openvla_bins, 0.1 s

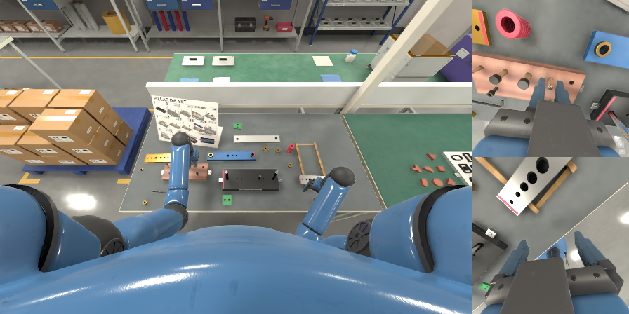R 382 183 759, 0 50 87, 82 50 -29, 94. L -241 39 884, 0 50 86, 100 0 0, 23. Base. Head 0 60. Camera 848, 0 -50 -87

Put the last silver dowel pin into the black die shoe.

128 128 128 128 128 128 255 128 130 131 128 128 128 63 128 128 128 128 128
